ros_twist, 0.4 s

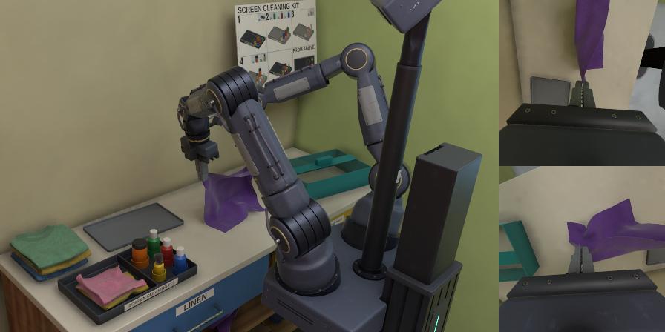R 471 -79 150, 0 0 -100, 20 98 0, 2. L 493 107 167, -1 -18 -98, -100 0 1, 2. Base. Camera -549 1070 854, 61 -68 -41, -72 -69 7

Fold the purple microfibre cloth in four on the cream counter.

right_twist: {linear: {x: 0.082, y: 0.002, z: -0.066}, angular: {x: 0.00, y: 0.00, z: 0.00}}
right_gripper: {position: 0.000}
left_twist: {linear: {x: 0.073, y: 0.003, z: -0.068}, angular: {x: 0.00, y: 0.00, z: 0.00}}
left_gripper: {position: 0.002}
cmd_vel: {linear: {x: 0.000, y: 0.000}, angular: {z: 0.000}}
